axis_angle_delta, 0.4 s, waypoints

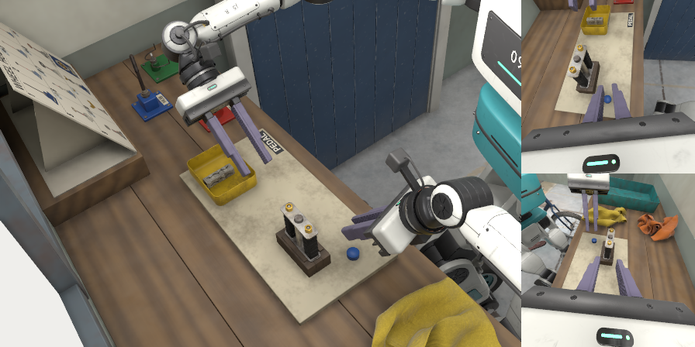R 555 -123 154, -26 75 -62, 95 33 0, 36. L 426 29 86, 35 -56 -75, -85 -53 -1, 18. Camera 635 570 876, -8 -67 -73, -95 27 -14

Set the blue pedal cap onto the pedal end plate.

right position: 0.0 0.1 0.0; rotation: -0.90 -0.20 0.40 0.1
left position: 0.6 0.4 -1.7; rotation: -0.02 -0.01 1.00 22.5
